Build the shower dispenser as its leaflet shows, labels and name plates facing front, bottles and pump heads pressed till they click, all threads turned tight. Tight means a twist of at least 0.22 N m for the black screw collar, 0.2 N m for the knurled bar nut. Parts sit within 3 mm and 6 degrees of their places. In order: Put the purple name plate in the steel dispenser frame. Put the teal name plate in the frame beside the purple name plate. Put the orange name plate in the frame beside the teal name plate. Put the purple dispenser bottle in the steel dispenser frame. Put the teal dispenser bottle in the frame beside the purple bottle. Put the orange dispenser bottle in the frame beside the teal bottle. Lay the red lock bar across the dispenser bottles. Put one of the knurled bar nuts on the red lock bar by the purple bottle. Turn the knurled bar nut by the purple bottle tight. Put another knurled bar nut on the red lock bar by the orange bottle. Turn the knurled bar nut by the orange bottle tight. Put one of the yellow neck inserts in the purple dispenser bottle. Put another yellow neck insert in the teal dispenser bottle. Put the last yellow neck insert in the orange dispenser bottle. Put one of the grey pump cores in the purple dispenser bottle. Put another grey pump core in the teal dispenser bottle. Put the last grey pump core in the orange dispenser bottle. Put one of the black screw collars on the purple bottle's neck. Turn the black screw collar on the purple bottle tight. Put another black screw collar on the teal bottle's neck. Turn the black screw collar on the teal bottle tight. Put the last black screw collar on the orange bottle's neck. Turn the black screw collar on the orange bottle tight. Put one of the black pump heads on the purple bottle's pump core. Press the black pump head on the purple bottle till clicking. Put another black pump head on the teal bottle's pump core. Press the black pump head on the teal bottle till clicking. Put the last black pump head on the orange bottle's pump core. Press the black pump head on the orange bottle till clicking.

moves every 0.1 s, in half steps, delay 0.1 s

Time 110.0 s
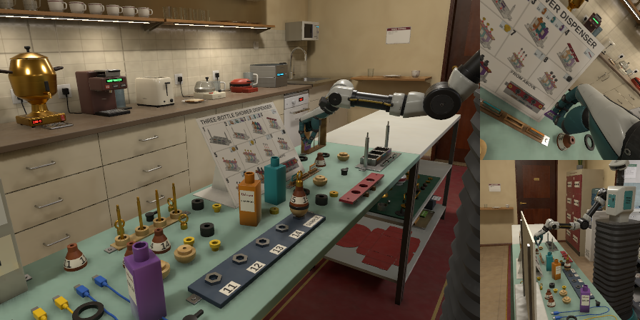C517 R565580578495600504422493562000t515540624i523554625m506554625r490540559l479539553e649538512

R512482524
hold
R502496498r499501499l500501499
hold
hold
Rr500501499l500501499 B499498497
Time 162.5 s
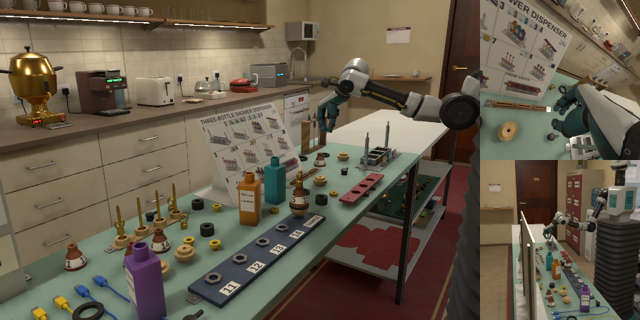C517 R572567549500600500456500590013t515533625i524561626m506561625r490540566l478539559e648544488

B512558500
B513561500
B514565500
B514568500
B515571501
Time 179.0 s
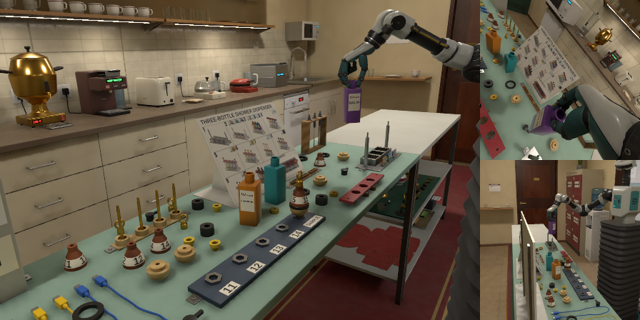C517 R601529566500600500402500521018t515529624i524561626m506563625r490543556l478542551e694514538

B493463499
B493464500
B493465500
B493468499
B494469499
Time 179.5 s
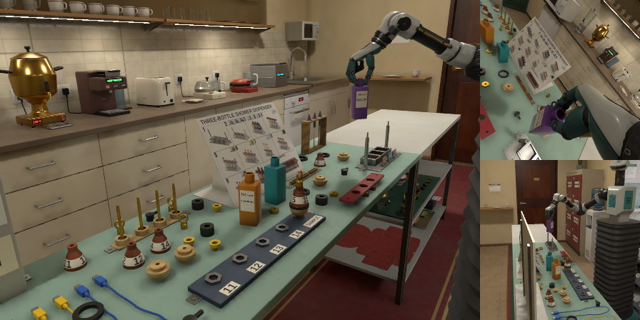C517 R614530583500600500402500522018t515529624i524561626m506563625r490543556l478542551e705514553

B495471499
B495473500
B495475500
B495476500
B496478499
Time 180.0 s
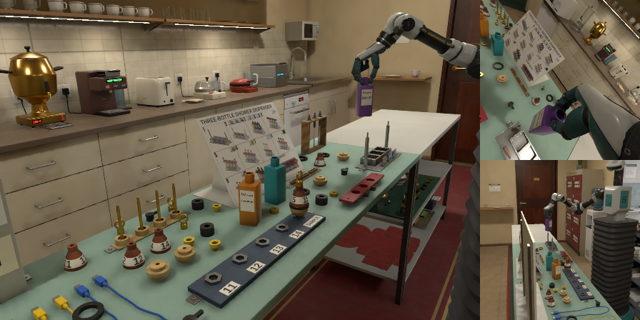C517 R621529593500600500402500522018t515529624i524561626m506563625r490543556l478542551e713514565

B496481499
B497483500
B497485500
B497487500
B498489500
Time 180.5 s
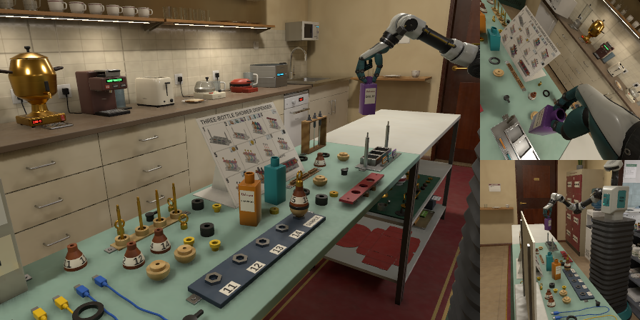C517 R627529601500600500402500522018t515529624i524561626m506563625r490543556l478542551e719514572

B498491500
B499494499
B499496500
hold
hold
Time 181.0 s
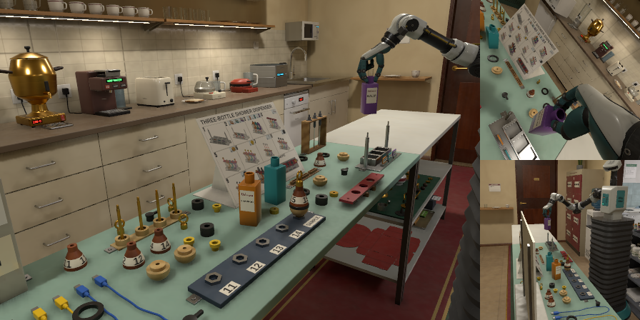C517 R628529603500600500402500522018t515529624i524561626m506563625r490543556l478542551e720514574

hold
R513510506500490500500
R527526518500480500500
R543538527500470500500t503527490i497483493
R546542531500464500500t503530488i497481492m499488495
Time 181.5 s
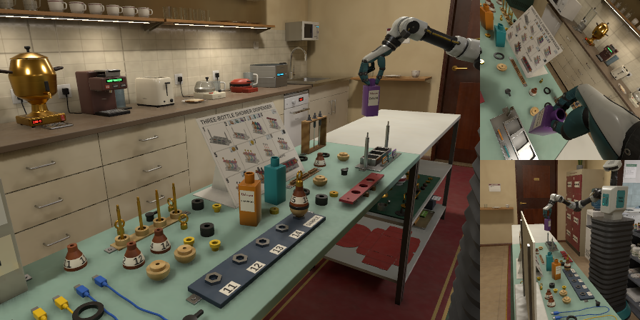C517 R634535607501600500400501507017t515529624i524561626m506563625r490543556l478542551e729506577

R548542531500460500500t504534486i496480492m499486494
R543542527500460502500t505535485i496480491m499485493
R541540526500458502500
R541540526500458500500
R539544526500458500500
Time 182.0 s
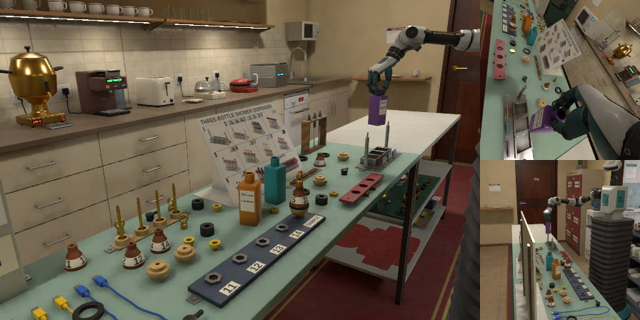C517 R644545613500600500403500475016t513530624i527559625m505563625r490543556l478542551e734499579

R536546524500460498500
R531552519500460500500t508535485i494483493
R527558516500460500500
R520564511502460500500
R513564504502464498500t507534485i493481492m501484493
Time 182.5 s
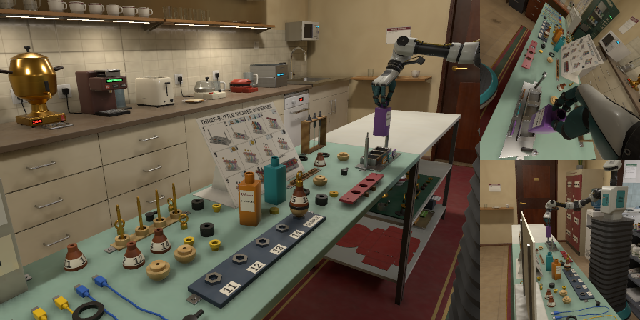C517 R651560619499600500417499444015t515531624i527559625m504563625r490543556l478542551e723510576

R506554499502472498500
R502540498500484498500
R501520496
R501506496502498500500
Rt503528489i498481492m500489495
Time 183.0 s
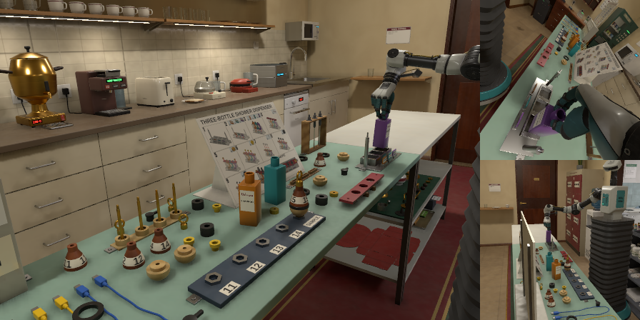C517 R652569619500600500426500433017t517530625i523562626m505562625r490543556l478542551e714516574

Rt502525491i498482493m500490496
hold
Rt502525491i496483494
hold
Rt502526490i496483493m501489495
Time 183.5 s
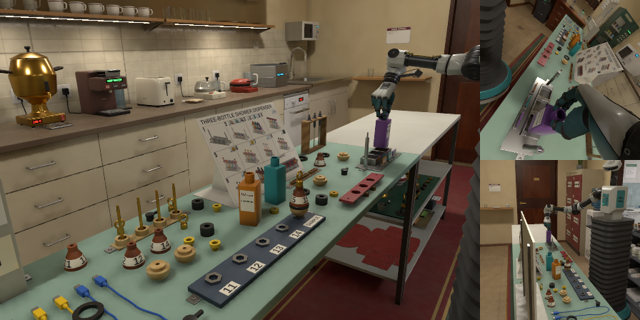C517 R652569619500600500426500433017t516530624i525561626m505563625r490543556l478542551e714516574

hold
Rt502527490i496482493
Rt503528489m500488494
Rt504525491i496484494m499489495
hold
